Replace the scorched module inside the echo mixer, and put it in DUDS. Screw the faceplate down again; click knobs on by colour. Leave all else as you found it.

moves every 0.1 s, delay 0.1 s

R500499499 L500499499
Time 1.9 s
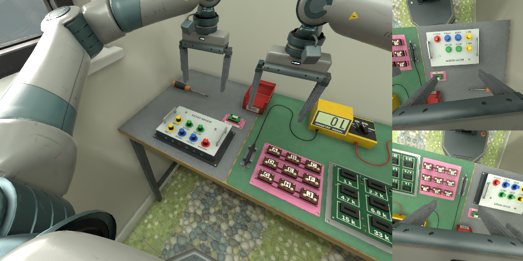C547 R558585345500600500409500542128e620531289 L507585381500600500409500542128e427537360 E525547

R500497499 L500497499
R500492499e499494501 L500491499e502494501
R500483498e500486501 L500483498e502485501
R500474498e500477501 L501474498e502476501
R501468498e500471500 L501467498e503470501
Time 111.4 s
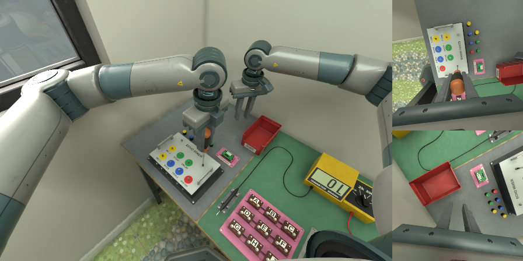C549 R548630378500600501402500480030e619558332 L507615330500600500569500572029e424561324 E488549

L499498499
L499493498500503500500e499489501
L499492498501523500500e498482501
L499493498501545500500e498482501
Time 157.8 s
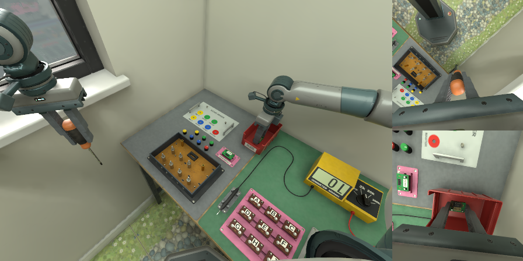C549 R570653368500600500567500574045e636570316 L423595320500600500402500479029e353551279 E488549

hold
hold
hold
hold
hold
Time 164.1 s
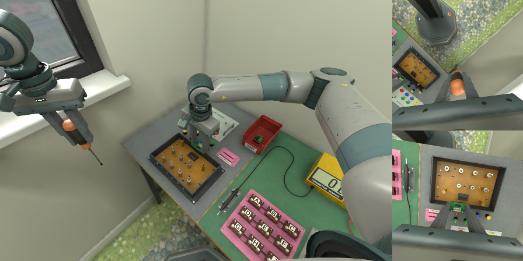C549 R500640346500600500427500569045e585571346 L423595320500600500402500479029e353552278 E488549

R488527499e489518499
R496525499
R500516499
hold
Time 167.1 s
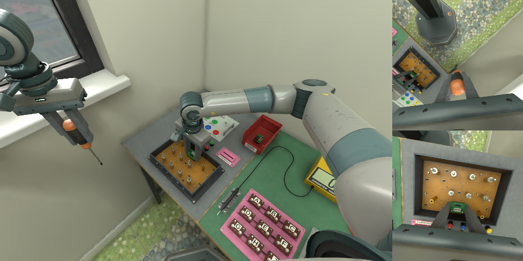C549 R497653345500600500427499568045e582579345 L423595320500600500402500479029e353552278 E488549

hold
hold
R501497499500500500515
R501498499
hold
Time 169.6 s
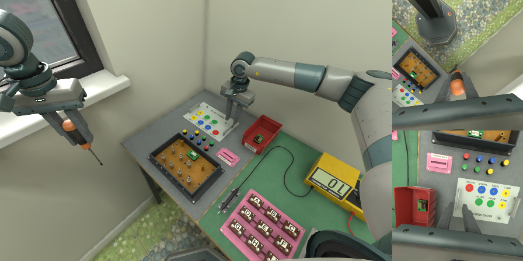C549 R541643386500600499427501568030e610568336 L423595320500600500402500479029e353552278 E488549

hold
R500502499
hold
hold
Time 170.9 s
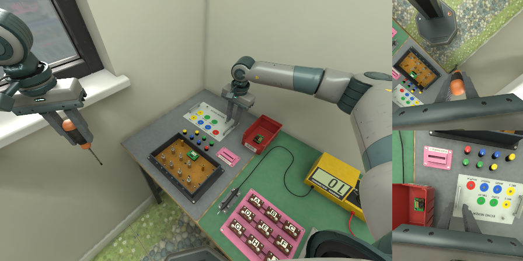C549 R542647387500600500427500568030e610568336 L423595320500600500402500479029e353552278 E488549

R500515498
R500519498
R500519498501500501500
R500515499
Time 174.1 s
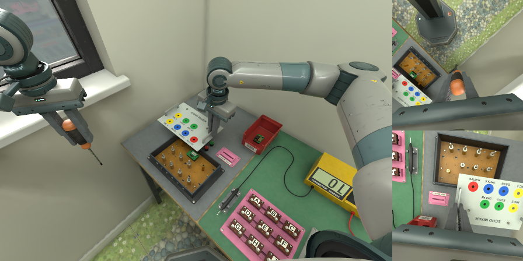C549 R514633354500600501427499568006e598565343 L423595320500600500402500479029e353552278 E488549

R495499433
R502498434
R505501441
R505506454
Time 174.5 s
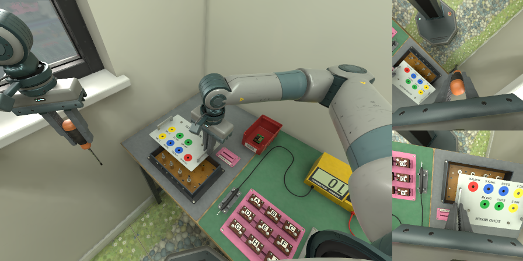C549 R512633333499600502427499568006e596568343 L423595320500600500402500479029e353552278 E488549

R503512469
R502515482
R501514491
hold
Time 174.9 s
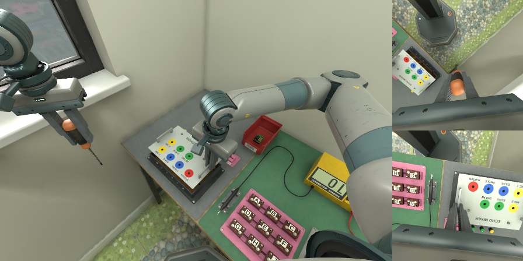C549 R513637323500600501427499568006e595572343 L423595320500600500402500479029e353552278 E488549

hold
hold
hold
R500499500501500501500
R499501500
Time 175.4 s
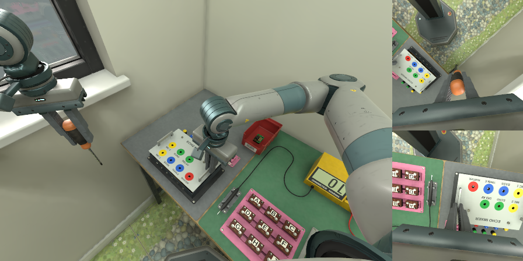C549 R513639322500600501427499568006e595573342 L423595320500600500402500479029e353552278 E488549

R499503500e499499500
R499505499
R499506499
R500506499
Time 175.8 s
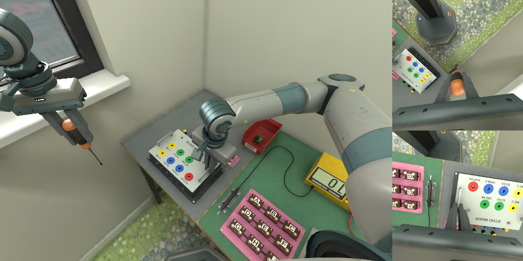C549 R513641322499600501427499568006e595573342 L423595320500600500402500479029e353552278 E488549

R500506499
R500506499
R500506499
R500506499
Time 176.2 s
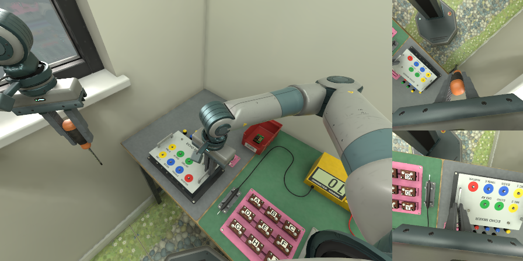C549 R513643322500600501427499568006e595575342 L423595320500600500402500479029e353552278 E488549

hold
hold
R500500500
R500500500501500501500
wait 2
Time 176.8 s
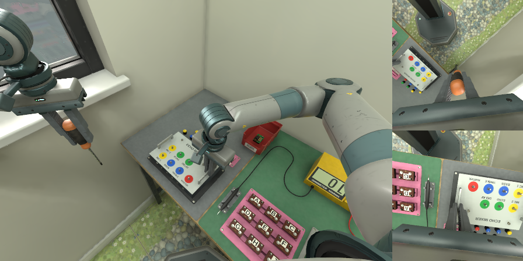C549 R513644322499600501427499568006e595576342 L423595320500600500402500479029e353552279 E488549

R501499499
hold
hold
hold
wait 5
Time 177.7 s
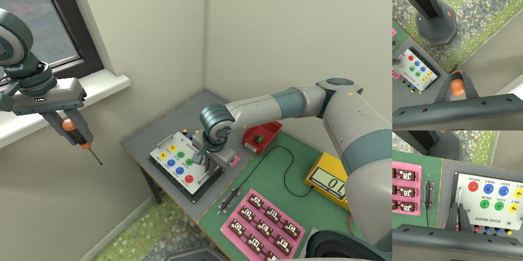C549 R513644322499600501427499568006e596576342 L423595320500600500402500479029e353552278 E488549

R500499499500500500524e501500500 L506499500501493500500e503493504
L513499501500484500500e506481507
L525500502500468500500e511463512
R501499499 L535500503500454500500e517456518
R501493500 L543500503500444500500e524447522
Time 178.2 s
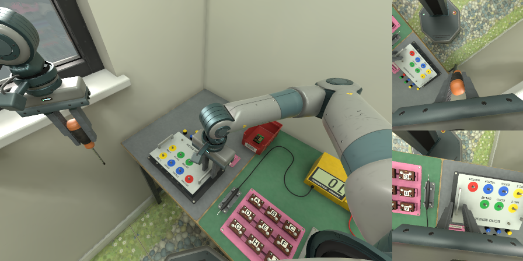C549 R513644322500600501427499568030e595575342 L427595321500600500409500458029e356542282 E488549

R501486500 L546500503500439500500e528453525
R502478503500498500500 L547501504500436500500e533461528
R505472507500496500500 L547501504500435499500e537455525
R512473518500491500500 L547501504501435499500e543443521
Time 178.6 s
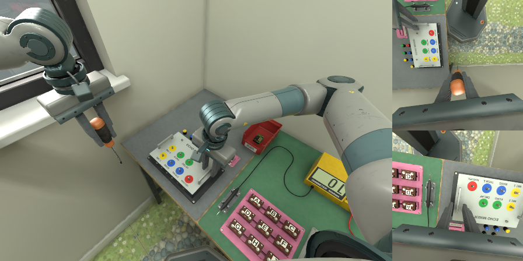C549 R513640323499600501426499568030e596572342 L442596322500600499456499410029e366527290 E488549

R521479531500484500500 L548500504501434500500e545447521
R530487543500478500500 L549500504501433500500e547459523
R535491552500474500500 L549501505500432500500e548473525
R538493557501472500500 L549501505500432499500e549476523
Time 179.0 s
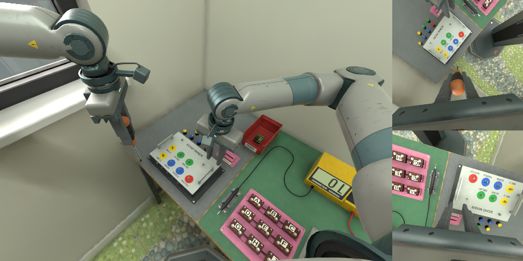C549 R519634333499600500415499553030e606565339 L457597324499600500528500404029e381512298 E488549

R539493560501470500500 L550501505500431499500
R540493561501469499500 L551501504501430499500
R540492561501469499500 L551501504501429500500
R540492561501469499500 L551501504500429500500e558478515
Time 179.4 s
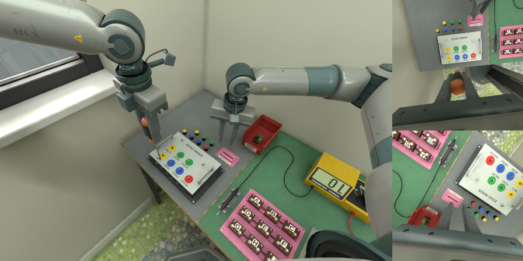C549 R532632353499600500403499523030e616561334 L473598326500600500587500451029e398504304 E488549

R539492561501469500500 L551502504500428500500
R536493555501472500500 L551502504500428500500
R528494543501478500500 L551502504501429500500
R519495529501484499500 L549502504501431500500
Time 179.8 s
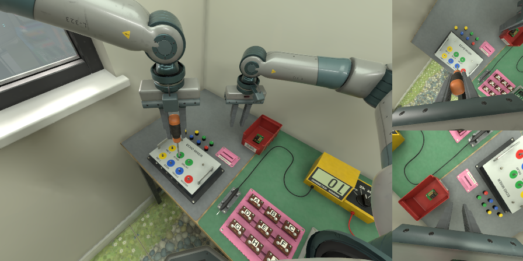C549 R544630372499600500400499490030e619559331 L490599328499600499596501528029e417497308 E488549

R510497516 L545503504501436499500
L538508503501445499500
L528519502501459499500
L518527500500473500500
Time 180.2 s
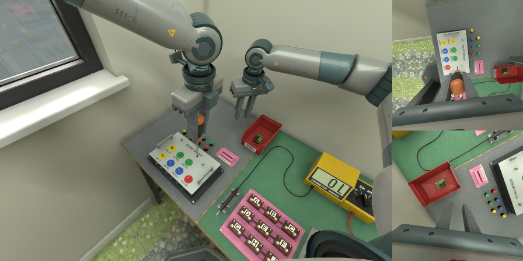C549 R548629378499600500402499480030e619559332 L504601330500600500556500583029e434493308 E488549

L509529499
L503524499
L500514499
hold
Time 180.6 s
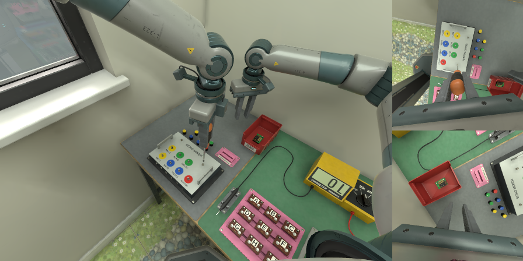C549 R548629378500600500402500480030e619558331 L508609330500600500540501591029e439496310 E488549

hold
hold
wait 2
L498499499
L497500499
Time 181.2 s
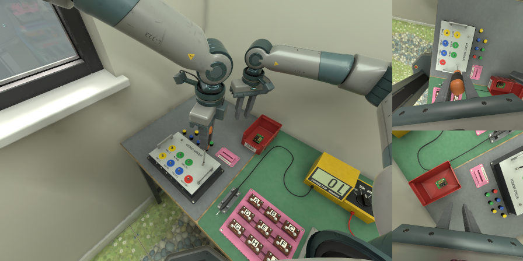C549 R548629378500600500402500480030e619558332 L508610330500600500541500591029e440496310 E488549

hold
hold
hold
L499500499
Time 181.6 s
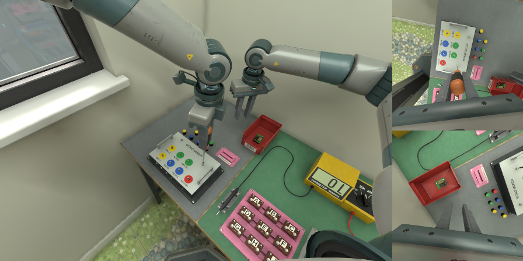C549 R548629378500600500402500480030e619558332 L507611330500600500541500591029e439496310 E488549

L499506499501499499500
L499511499501503499500
L499511498501523499500e497513507
L499507497500546500500
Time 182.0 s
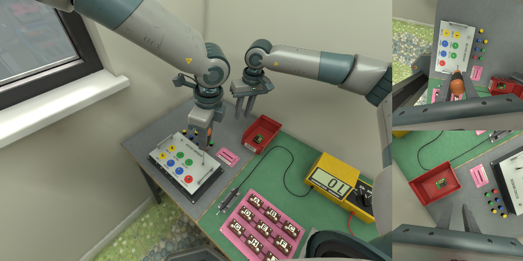C549 R548629378500600500402500480030e619559332 L507613330500600500546500589029e439498311 E488549

L498504497501564500500
L498504498500573500500
L497504498500576500500
L497504499500577500500
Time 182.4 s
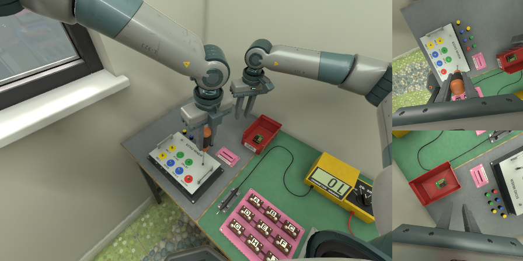C549 R548629378500600500402500480030e619559332 L507613330499600500594500534029e434504315 E488549

L497504499500577499500e483528511
L497504499500578499500
L497504500500578500500
L497504500500578500500
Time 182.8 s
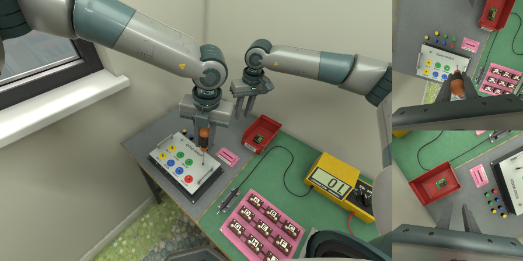C549 R548629378500600500402500480030e619559332 L506613330500600500587500451029e429512318 E488549

L498504501500577500500
L498504501500577500500e490525507
L498504501500577499500e492523506
L499504501500577499500e493520505
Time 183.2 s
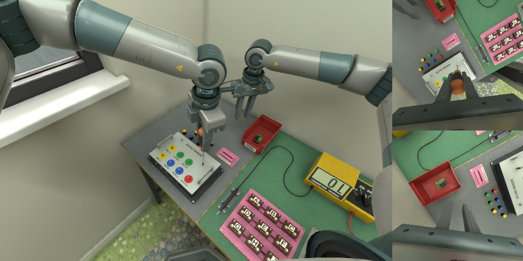C549 R548629378500600500402500480030e619559332 L506613330500600500520500402029e426519320 E488549

L499504501500577499500
L500504501501578500500
L500504500501578500500
L501504500501578500500
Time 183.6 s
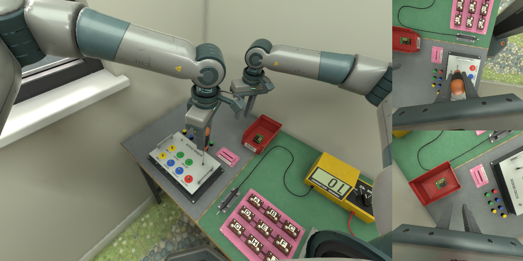C549 R548629378500600500402500480030e619558332 L506613331500600500438500421029e425524321 E488549

L501504500500577500500e496518504
L501504500500577500500e499518504
L501504499500577500500e497515503
L501504499500578500500e497516503
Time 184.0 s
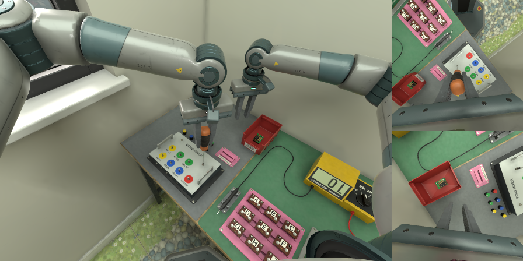C549 R548629378500600500402500480030e619559332 L507613331500600500400500495029e424529322 E488549

L501504498500578500500e498517503
L501505498500574500500e499516503
L500504498500553500500
L500504498500530500500
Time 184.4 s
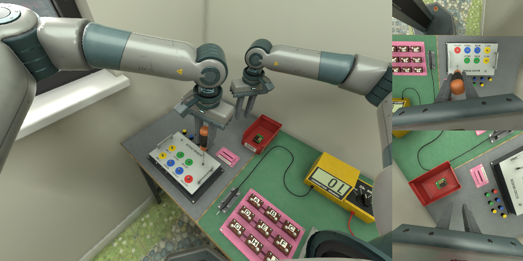C549 R548629378500600500402500480030e619559332 L507613331500600500427500568029e424532323 E488549

hold
L499504499
hold
hold
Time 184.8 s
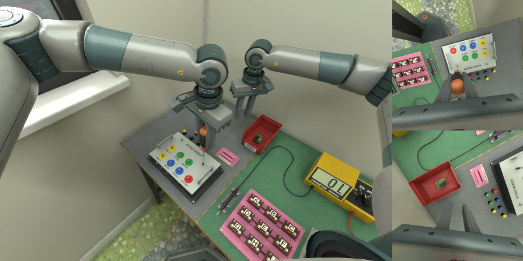C549 R548629378500600500402500480030e619559332 L507613331500600500435500576029e424533323 E488549

hold
L499499499
L499494499500496499500
L499493499500476499500
L498494499500453499500
L498496499500435500500e501488498
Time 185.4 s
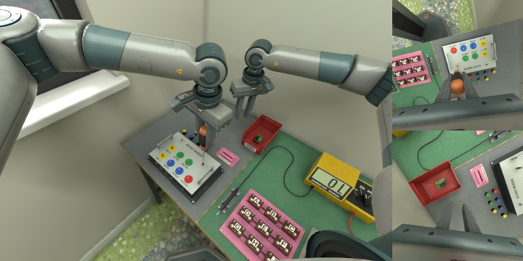C549 R548629378500600500402500480030e619558331 L507612331501600500425500566029e423531322 E488549

L497498499500428500500e503488498
L497498499500427500500
L497499499500426499500
L497499498500426499500e501487497
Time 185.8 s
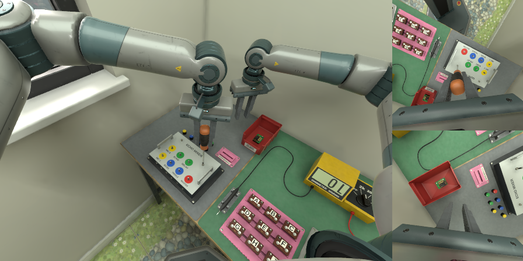C549 R548629378500600500402500480030e619558332 L506612331500600501400500494029e424527321 E488549

L497499498499426499500
L498498497499426499500
L498499496499426500500e504484496
L499499497500425500500
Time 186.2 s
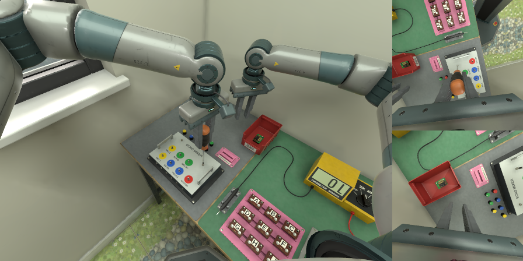C549 R548629378500600500402500480030e619559332 L506612331501600500437500422029e424522320 E488549

L499499496500424500500
L500499497500423499500
L499499497500422499500e508482495
L500499497500422499500
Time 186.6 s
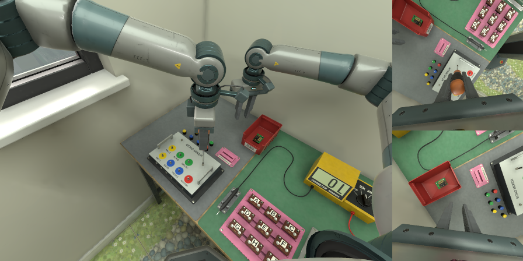C549 R548629378500600500402500480030e619558331 L506612330500600500517500401029e426516318 E488549

L500499497500422500500
L501499497500422500500e514478493
L501499498499422500500
L501498499500422500500
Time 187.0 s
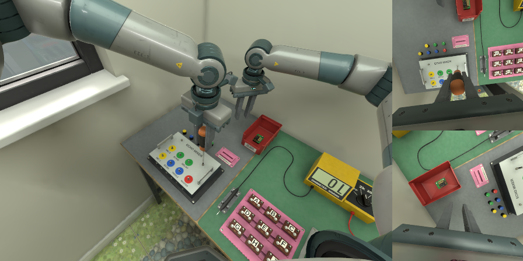C549 R548629378500600500402500480030e619559331 L506612329500600500587500450029e430509316 E488549

L502498499500422499500e518475489
L502499499500422500500
L501499499500422500500
L501498500500437500500
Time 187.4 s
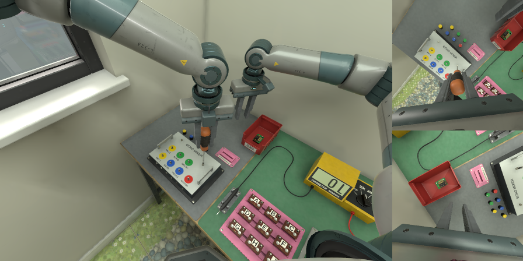C549 R548629378500600500402500480030e619558332 L507612329500600500594500535029e436500312 E488549

L500498500500460500500
hold
hold
L499499498
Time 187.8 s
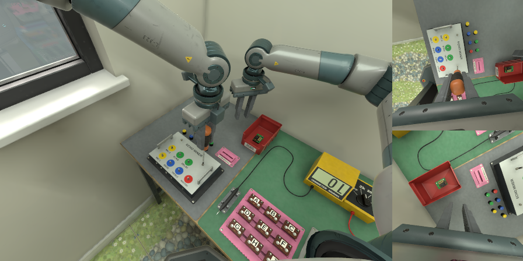C549 R547629378500600500402500480030e619558332 L507612330500600500569500572029e439496310 E488549

hold
hold
hold
L499500499
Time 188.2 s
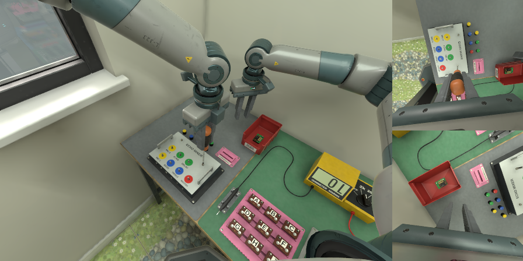C549 R548629378500600500402500480030e619558332 L507612330500600500569500573029e439496310 E488549

L499504499
L499509499500505500500
L499508498500525500500
L499505498500547500500
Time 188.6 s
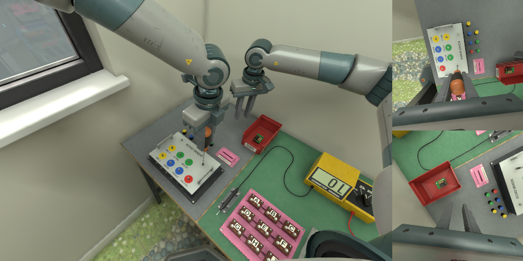C549 R548629378500600500402500480030e619558332 L507613330500600500574500567029e439498311 E488549

L498504498500565499500
R499499499 L497504499500574499500
L497504499500577499500e479530513
L497504499500578499500e481529512
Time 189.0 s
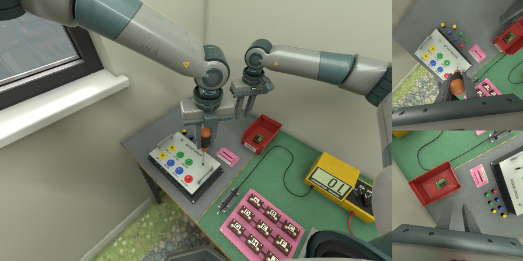C549 R548629378500600500402500480030e619559332 L507613330500600500600500498029e433506315 E488549

L497504500500578499500e484528511
L497504500500579499500e484529510
L498504501500579499500e486528509
L498504501500579499500
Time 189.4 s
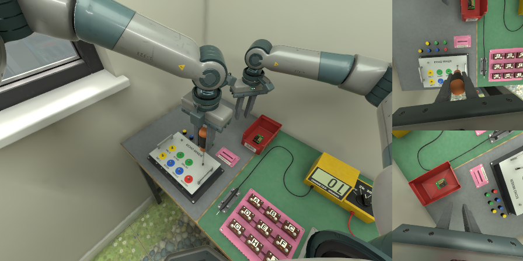C549 R548629378500600500402500480030e619559332 L506613330500600500563501422029e429513318 E488549

L498504501500578499500
L499504501500576499500
L499504501500576499500e492523506
L500504501500575499500
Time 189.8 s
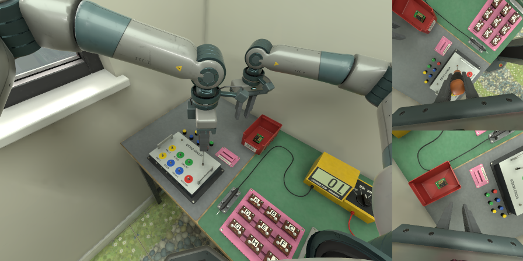C549 R548629378500600500402500480030e619558332 L506613331500600500483500402029e426520320 E488549

L500504500500575499500
L501504500501575500500
L501504500500575499500e497521505
L501504500500575500500e496518504
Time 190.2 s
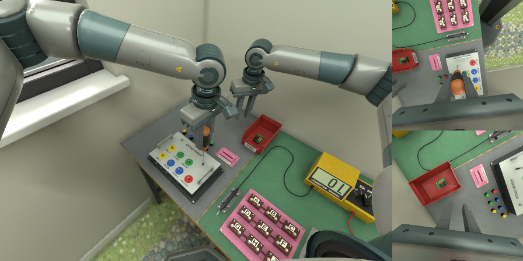C549 R548629378500600500402500480030e619558332 L506613331500600500415500447029e425525321 E488549

L501504500500575499500e497519504
L501504499500575499500e499519504
L501504498500576499500e497516503
L501504498500577500500
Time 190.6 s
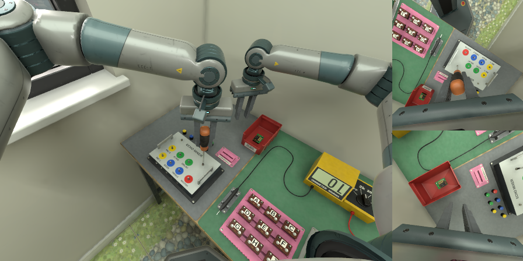C549 R548629378500600500402500480030e619559332 L507613331500600500404500527029e424529322 E488549

L501502498501565500500
L500496498500542500500
L499494499500507499500
L498493499500471499500
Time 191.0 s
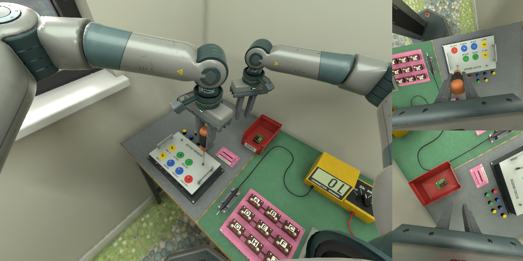C549 R548629378500600500402500480030e619558331 L507613331500600500431500573029e424531322 E488549

L498495499500444499500e500490498
L497497499500430500500e503488498
L497498499500425500500
L498499499499425500500e502486497
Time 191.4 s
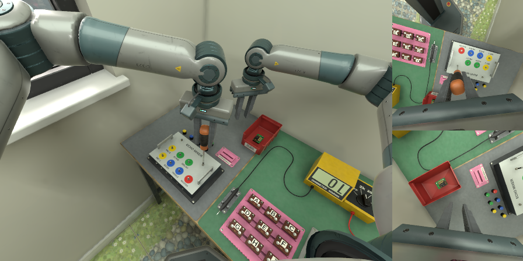C549 R548629378500600500402500480030e619558332 L507612331500600500401500513029e424527321 E488549

L497499498499425499500
L498499498500426499500
L497499497500426500500
L498499497500426500500e504484496
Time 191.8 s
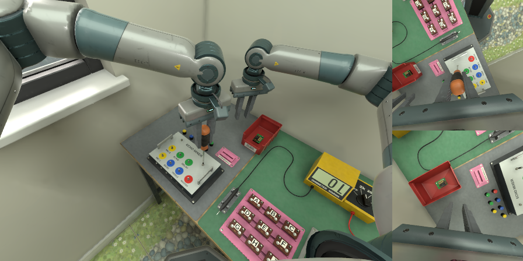C549 R548629378500600500402500480030e619558331 L506612331501600500424501435029e424522320 E488549

L498499497499425500500
L499499497500424499500
L499499497500423499500e507482495
L499499496500423499500
